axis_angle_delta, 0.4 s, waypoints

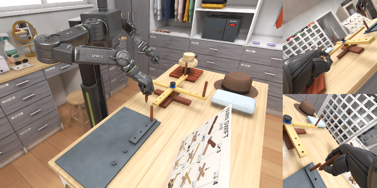R 390 -406 197, 6 -1 -100, 100 -4 6, 10, tips 13 28 104, 20 50 106, 5 50 105, -8 35 52, -18 33 47. L 377 141 112, 29 -35 -89, -75 49 -44, 0, tips 28 -66 79, 24 -92 102, 4 -33 54, -8 -32 49, -18 -32 46. Base. Camera 499 -1090 629, -16 83 -54, 98 18 -1

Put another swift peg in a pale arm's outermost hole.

right position: -1.4 9.7 4.0; rotation: 0.01 0.00 1.00 27.8; gripper: 0.0; thumb: 0.0 0.4 -0.1; index: 0.0 -0.2 0.0; middle: 0.0 -0.2 -0.1; ring: 0.0 0.0 0.0; little: 0.0 0.0 0.0
left thumb: 0.0 0.0 0.0; index: 0.0 0.0 0.0; middle: 0.0 0.0 0.0; ring: 0.0 0.0 0.0; little: 0.0 0.0 0.0
base: 0.0 0.0 0.0
